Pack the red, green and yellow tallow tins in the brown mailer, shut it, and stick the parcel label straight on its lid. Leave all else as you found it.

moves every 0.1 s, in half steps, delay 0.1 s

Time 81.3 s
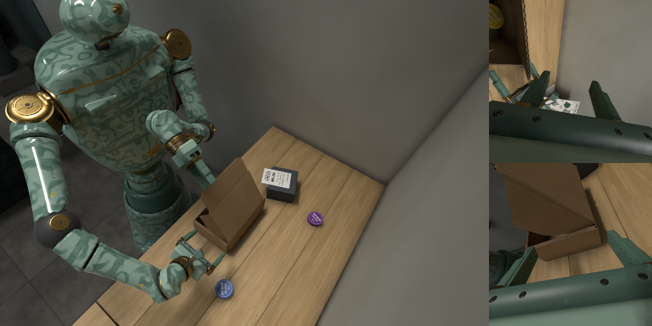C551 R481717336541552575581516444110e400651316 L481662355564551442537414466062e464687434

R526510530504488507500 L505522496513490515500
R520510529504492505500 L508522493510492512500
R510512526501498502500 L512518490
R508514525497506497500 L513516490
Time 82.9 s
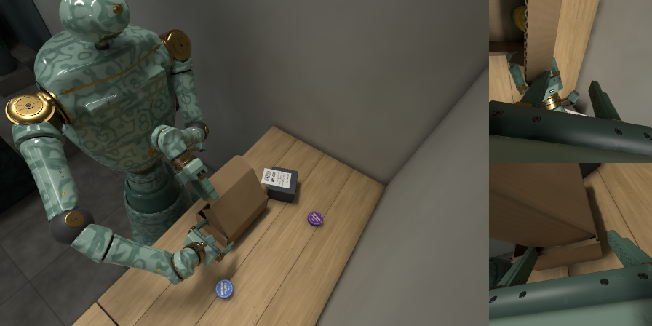C551 R487722347545554571579514440110e402654318 L481681355557567452551425458061e458691436

L505554496510500513500e506504506
L508550493509500508500e511502507
L510544493506500505493e516502510
L509534495
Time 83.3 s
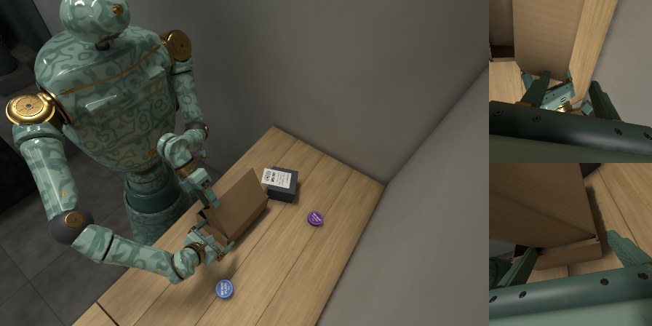C551 R487722347545554571579514440110e402654318 L482691354552574457557432453061e458691437

L508524498
L506516498
hold
hold
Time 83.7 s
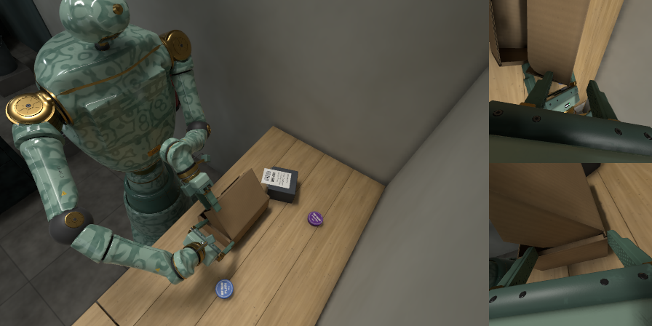C551 R487722347545554571579514440110e402654318 L482695354551575458557433453054e460692439

hold
R498500501501494502500
R497500499501488502500
R500498500500484500500
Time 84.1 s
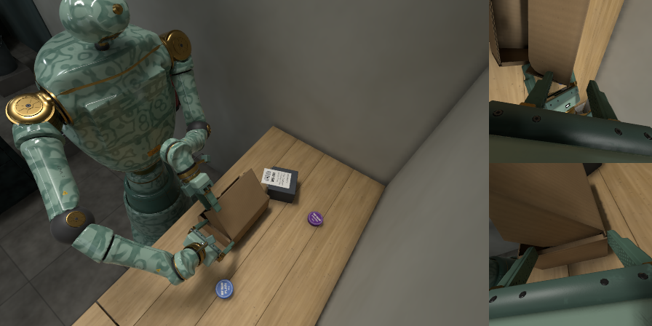C551 R487722347543554573580514442110e402654319 L482695354551575458558433453054e460692439

R500498500500486500500 L504504499499500498495
R500498500500490500500 L499510503
L492520509500502500491
L485534513
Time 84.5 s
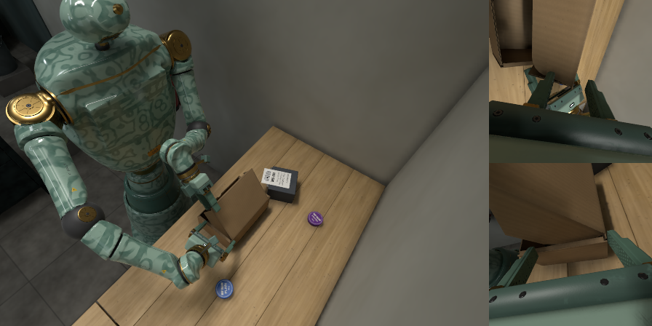C551 R487722346536554576585514449110e407655322 L482696355552574458557433452043e460692439

L482544516500502500497
L480550517
L482552516
L485556513
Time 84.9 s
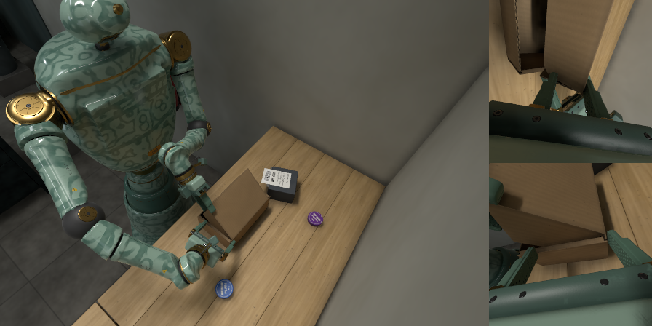C551 R487722346536554576585514449110e407655322 L478705358551575457557433452040e459695445

L488554510500502500500
L494544506
L497534505500500500500
L499520503
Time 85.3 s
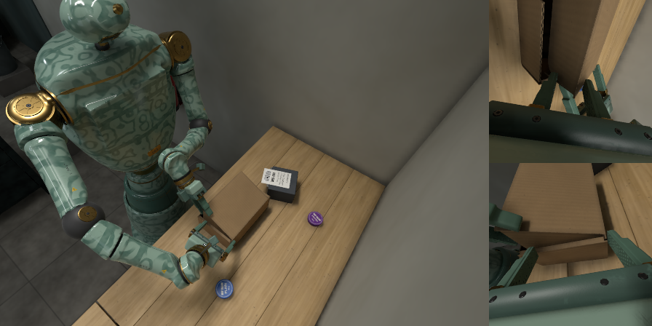C551 R487722346536554576585514449110e407655322 L475716360551574456556433452041e460698451

hold
hold
hold
L500504508506502505500e504498501
L497506516510502512523
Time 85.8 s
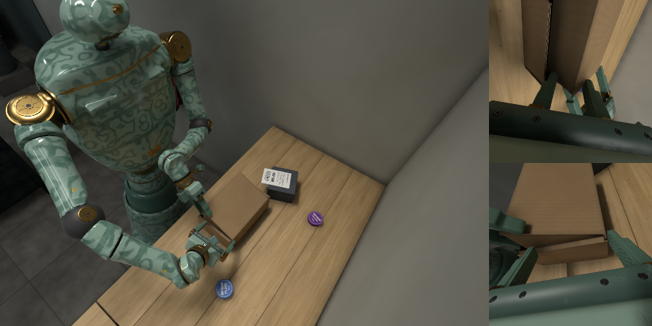C551 R487722346536554576585514449110e407655322 L475717360550575456557433452041e460698452

L491510526515502516500
L486520529516504518500
L487534525512502513500
L490544516
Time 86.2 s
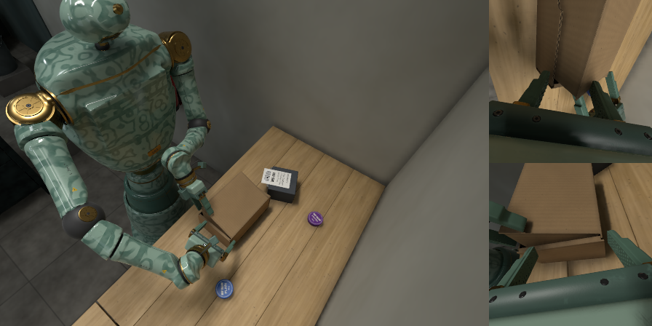C551 R487722346536554576585514449110e407655322 L472720366540584463562445444064e458699454

L494542506
L497534503
L498522501
L498514501
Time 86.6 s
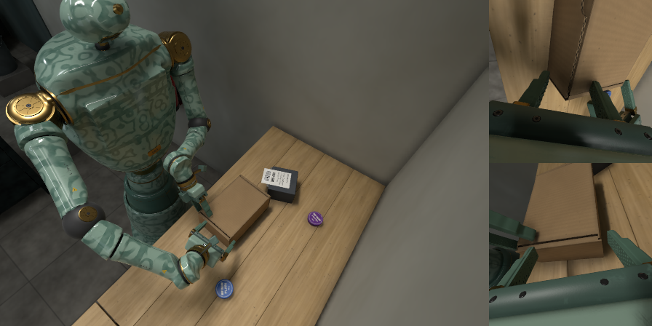C551 R487722346536554576585514449110e407655322 L471727367540585465563447444064e458700456

hold
hold
L498500507
L496488514501504504500
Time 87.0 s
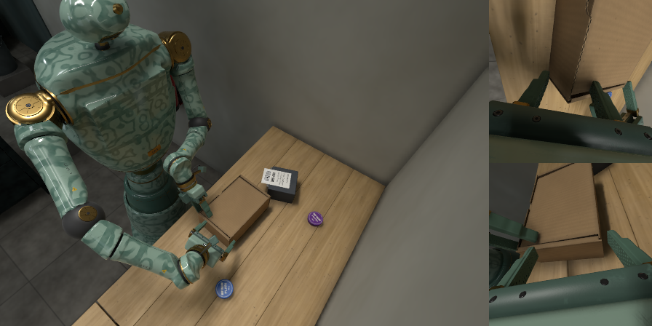C551 R487722346536554576585514449110e407655322 L471728367541584464563446444064e458700456

L496464528501504502500
L500442540499502498482
L520438550496496495500
L546446559493488490500e511506543
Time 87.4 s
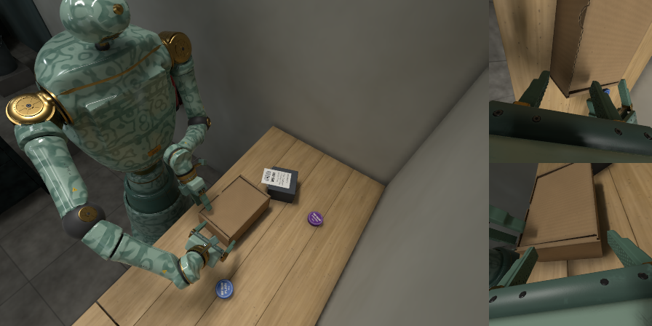C551 R487722346536554576585514449110e407655322 L471721372539584463562446443061e457701460

L575460565489482485500e533500559
L595474569486478481500e547494571
L602484571483474480500e553488582
L604492570483474480500
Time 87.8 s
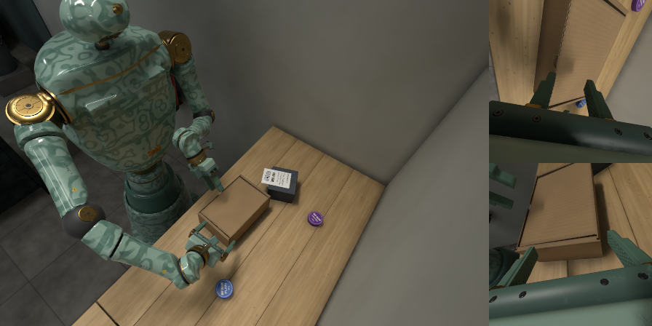C551 R487722346536554576585514449110e407655322 L485713386552577462562436455046e463701472

L602502571483474480500
L598510572483474480500
L591512570484476482500
L578514564486480483500e527470565
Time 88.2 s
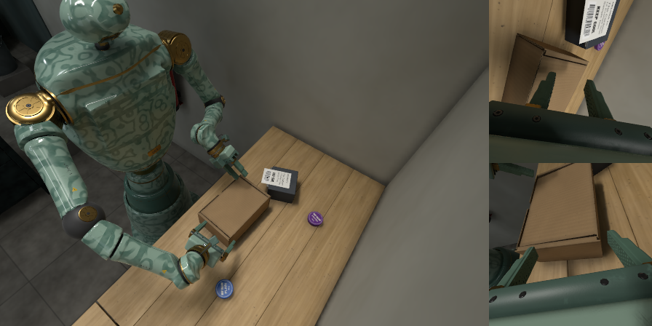C551 R487722346536554576585514449110e407655322 L507713401569563465558422476046e472697491

L556510545490486487500
L534506527496492493500
L515502514499496496500
L503500503499498498500
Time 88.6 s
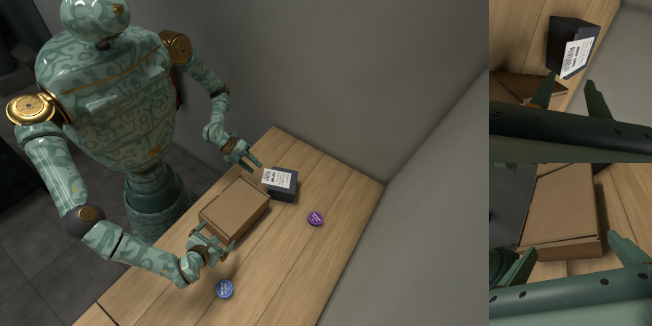C551 R487722346536554576585514449110e407655322 L521715412579553469552416488046e476692502

hold
hold
hold
hold
L512508498
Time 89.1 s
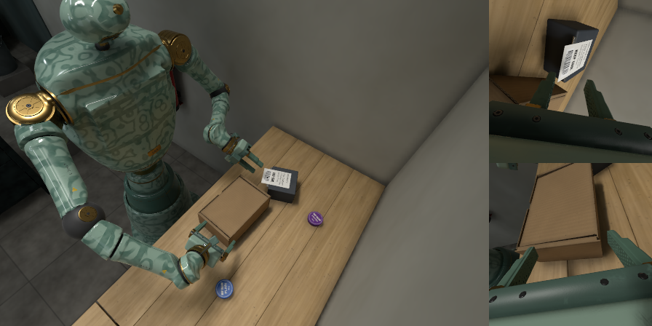C551 R487722346536554576585514449110e407655322 L521715412579553469552415489046e476692501

L524518497
L532526496
L536526495
L528518496
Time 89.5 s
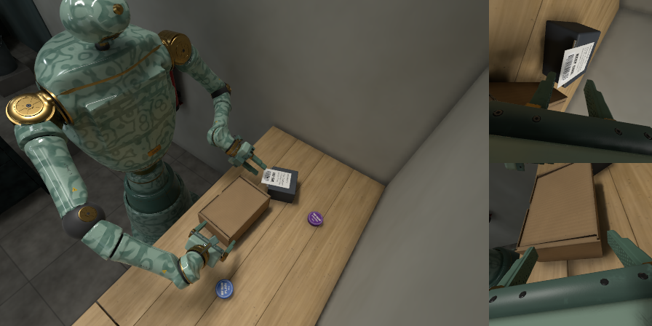C551 R487722346536554576585514449110e407655322 L526719411579553469552415489046e478691501

L516510497500500500460
L506504500500500500460
L500500500500500500466
hold
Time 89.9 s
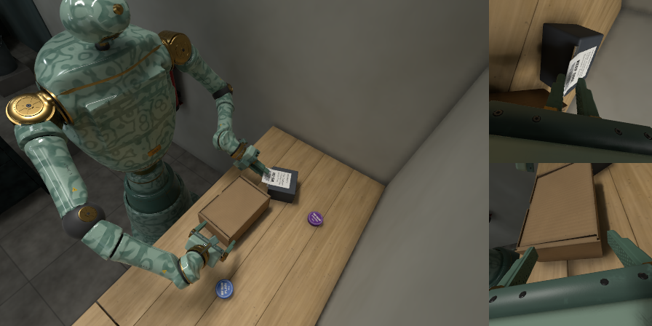C551 R487722346536554576585514449110e407655322 L530722411579552469552415489002e480690500

R501500502500502500500 L496504501
R504496505500510500500 L496500501
R507490510502518499500 L494490502
R512488519502524499500 L490470503
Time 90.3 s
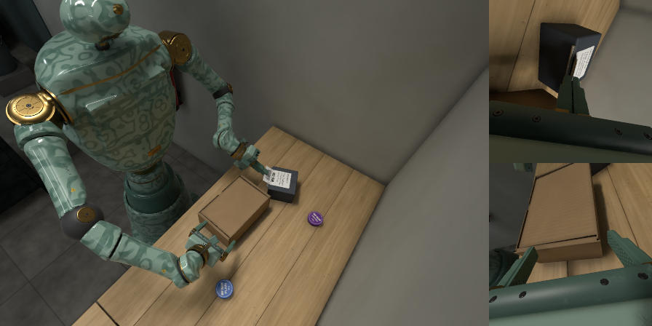C551 R487722347538554575583515447110e406655321 L530721410580552469551415488000e480690500

R517490526500526500500 L486452502499500503500
R515498527500516500500 L484432495e508498491
R512508524500506500500 L478420484500502500500
R503514518 L462430464500512500500
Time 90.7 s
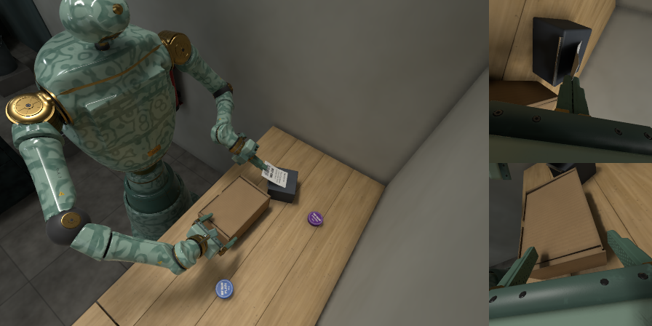C551 R490720352550553568574515434110e401653318 L528711410579553469552415489000e480690499

R497514511 L440448443500522500500
R495512506 L421468422500534500500
R498512501 L411484408499540498500e507506454
L408498405500542500500e507502454
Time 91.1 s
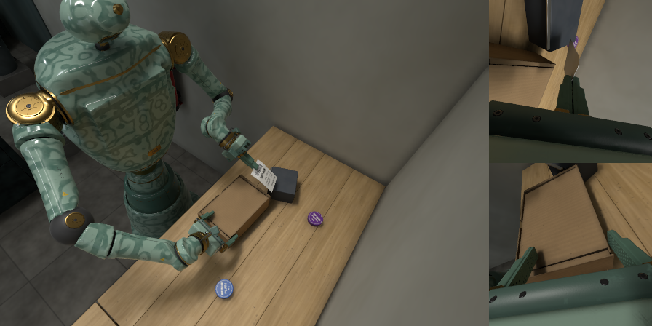C551 R491723355550553568574515434110e402655319 L516700399573553457550416480000e480692491

R499512498497500499500 L412506412500540500500e505502456
L432510435498532501500
L456510459498520501500
L480506481500510500500
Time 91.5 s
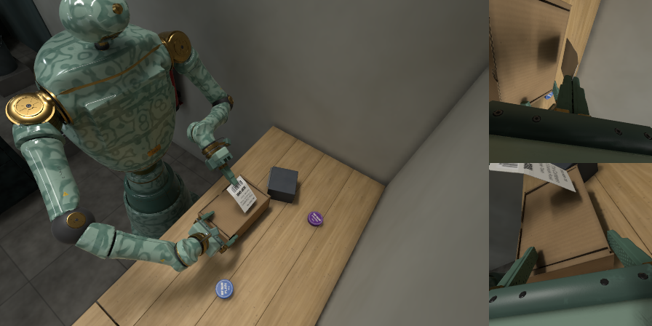C551 R491723354550552569573517434110e402656319 L498700381559553438542415468000e481693482

hold
hold
L500500500
hold
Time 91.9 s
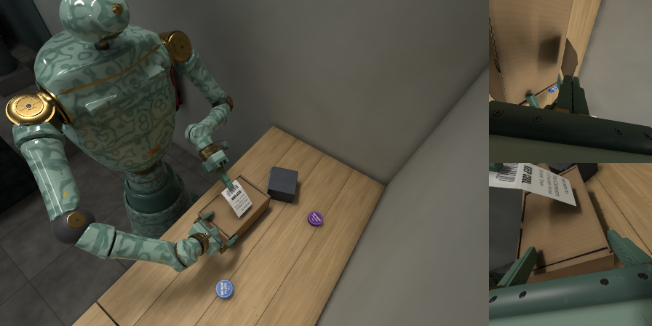C551 R491723354550552569573517434110e402656319 L495701378556553436541415466000e481693481

hold
L501502497
hold
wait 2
L500510500
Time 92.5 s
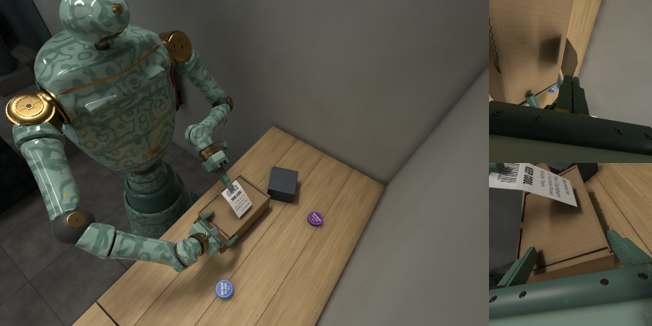C551 R491723354550552569573517434110e402656319 L495701378556553436541415466000e481693481

L499524503
L497538505
L494548506
L490546507
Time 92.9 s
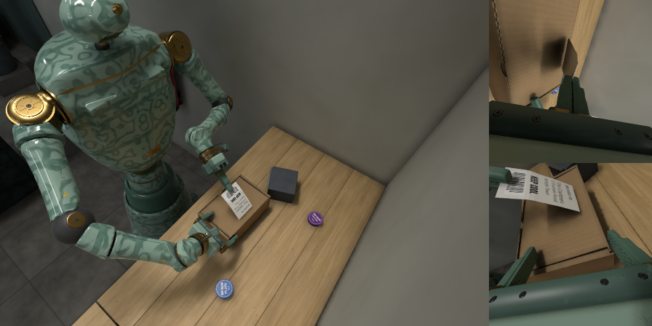C551 R491723354550552569573517434110e402656319 L495708379556553436541415466000e480693483

L488540510
L488536510
L488532508
L492526507
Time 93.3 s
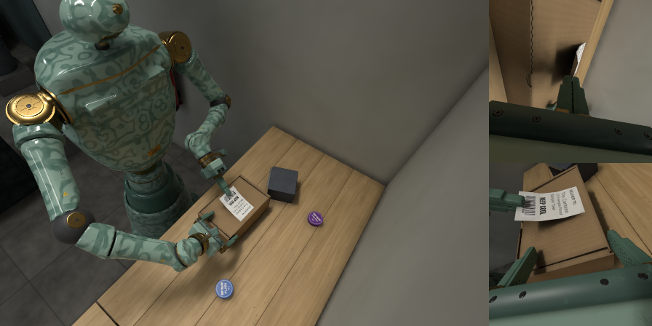C551 R491723354550552569573517434110e402656319 L492716381556553436541415466000e477695486

L495522506
L497516503
L497510503501500502511
L497506503
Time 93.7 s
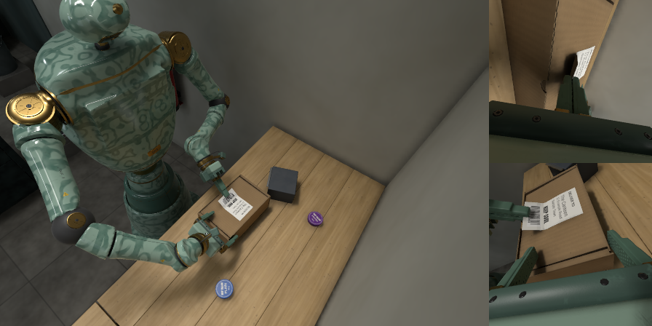C551 R491723354550552569573517434110e402656319 L491720381556552436540415466000e477695487

hold
L499502503
L497502503
L490498509
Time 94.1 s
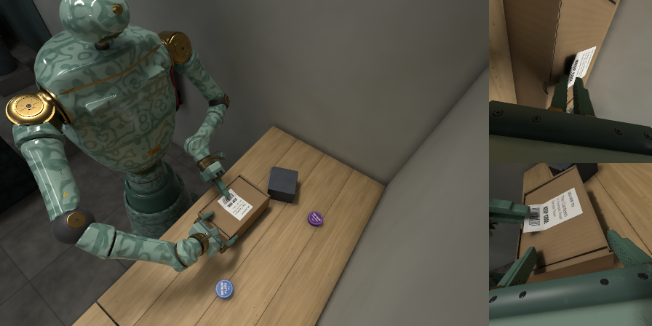C551 R491723354550552569573517434110e402656319 L491721381556552436541415466010e477695487

L482494516e499500511
L477488520503498503500
L483480518508496504500
L501476504515494508500
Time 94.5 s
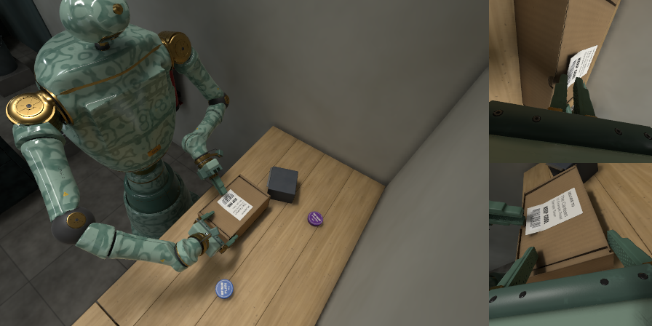C551 R491723355550552569573517434110e402656319 L488719384556553436542416466011e476695489

L520480492520490511500
L534492494523488512500
L538508501523490512500
L531522505516492510500
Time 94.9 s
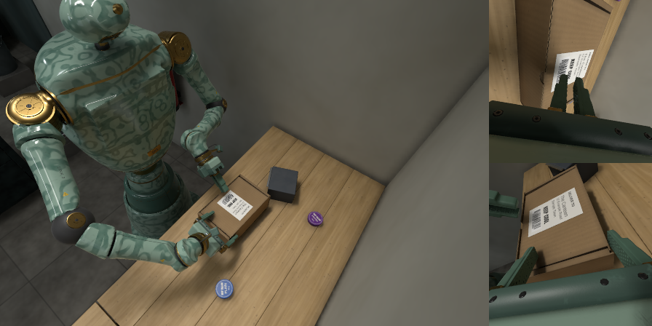C551 R491723354550552569573517434110e402656319 L492716385555567450551426457011e474697480

L523528506
L513524502503498501500
L507516502
hold
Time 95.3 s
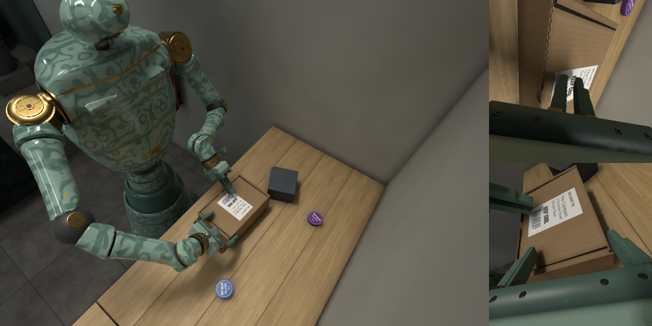C551 R491723354550552569573517434110e402656319 L496721385554571455555430455011e475697480

L500504500
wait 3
L501504497
L505502488
L511502476
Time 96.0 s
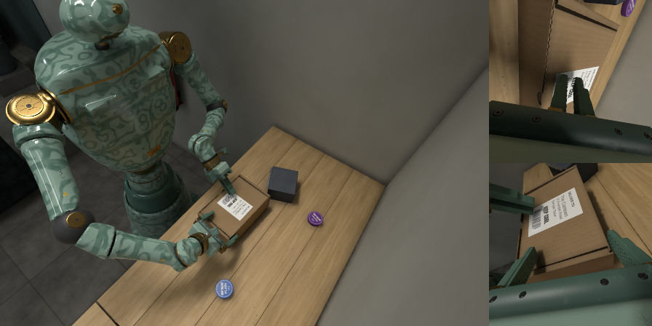C551 R491723355550552569573517434110e402656319 L496721385554571455555430455011e475697480

L515504462
L516502457
L515502455
L517502455
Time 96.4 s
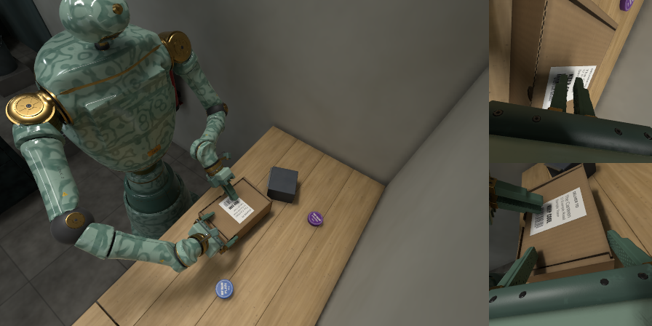C551 R491723354551552568573516433110e402656319 L499721378554571456555430454011e476696474

R498512507 L517502455
L520502456
L520502456
L520502456
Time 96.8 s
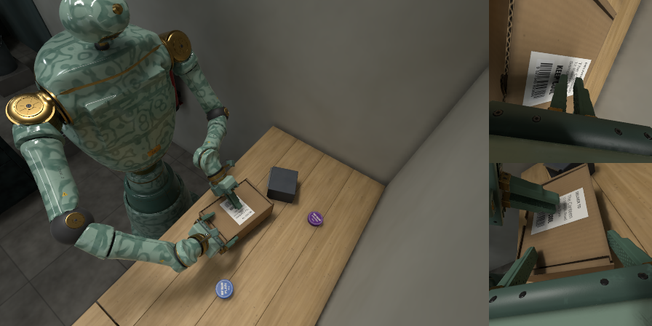C551 R491723353552552568572516433110e401656319 L504721368554572456555430454011e477694463

L520502456
L518502457
L517502461
L513502469
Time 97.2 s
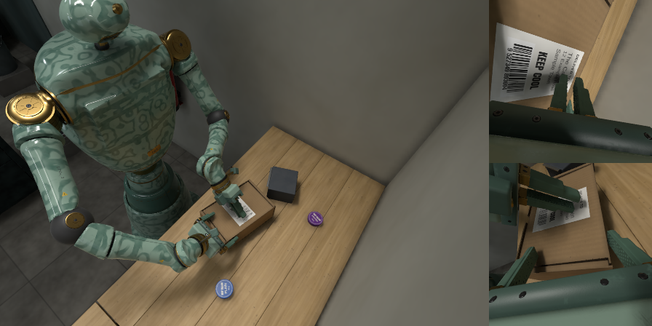C551 R491723353552552568572516433110e401656319 L507720360554571456555430454011e478692457

L509502481
hold
hold
hold
R496506508 L501494502
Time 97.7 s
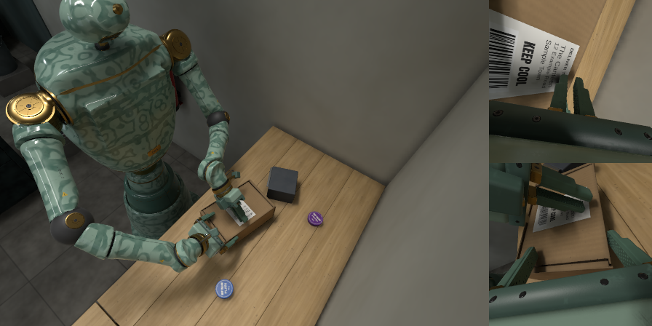C551 R491723353552552568573516433110e401656319 L508720357554571456555430454011e479690453

R495496504 L499482511
R491478492 L494458529
R483456478 L486438548
R467442462 L482428569
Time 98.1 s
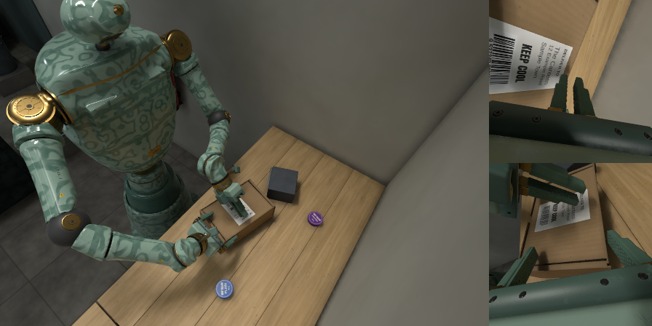C551 R489718352551553568573515434110e399652316 L507712363554571455555430455011e479692457

R454438452 L479428582499500498529
R447438451 L479434593
R447444458e447454470 L479444601500500500540
R464462471 L479452601500500500540e484514562
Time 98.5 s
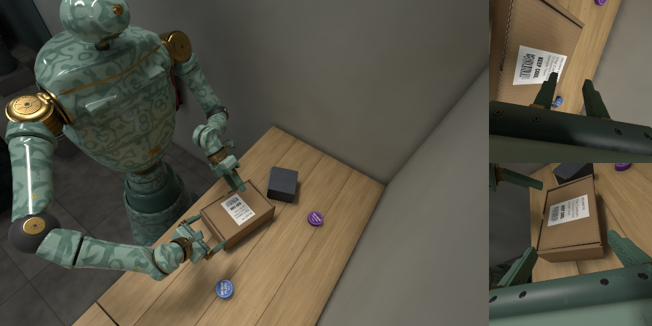C551 R479705341551553568573514434110e387642308 L502698382554571454555429455068e476696469

R481478485 L479460594502500499522e482512556
R492492496 L485472572e483510539
R497498499 L491482545
L496490522500498500500
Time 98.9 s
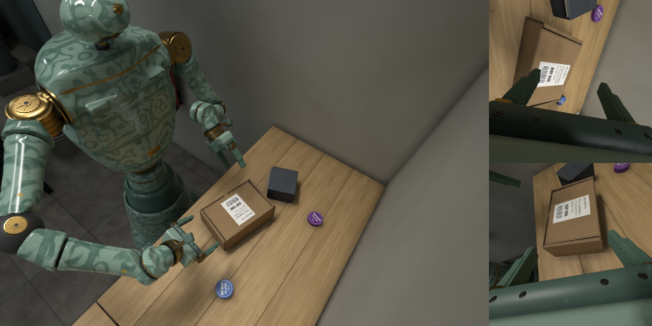C551 R476703339551553568574514434110e384640307 L499692397554571454554429454090e473698479

hold
hold
hold
hold
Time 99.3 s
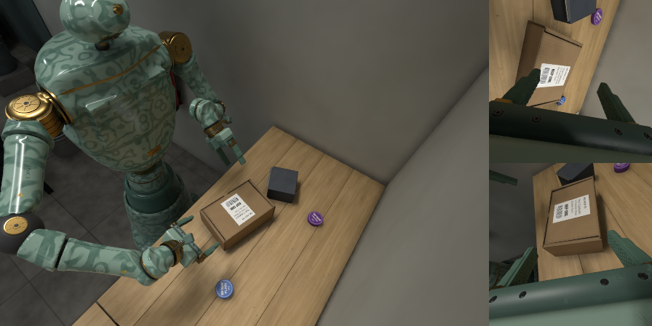C551 R476703339551553568574515434110e384640307 L499691398554571454555429455090e472698479

hold
hold
hold
hold
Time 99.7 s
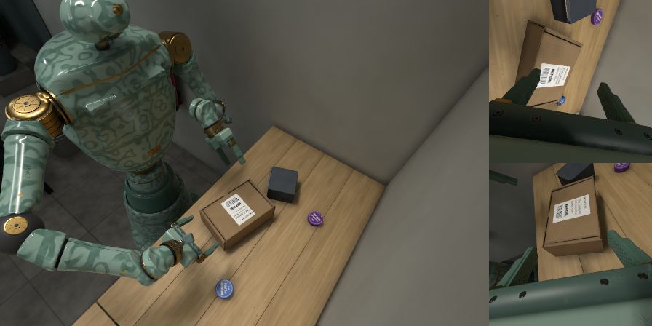C551 R476703339550553568574515434110e384640307 L499691398554571454555429455090e472698479

hold
hold
hold
hold
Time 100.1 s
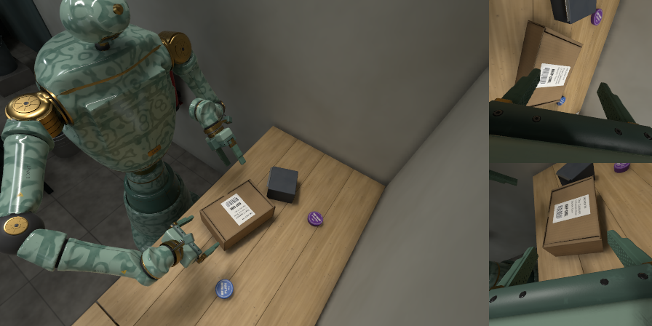C551 R476703339550553568574515434110e384640307 L499691398554571454555429455090e472698479

done
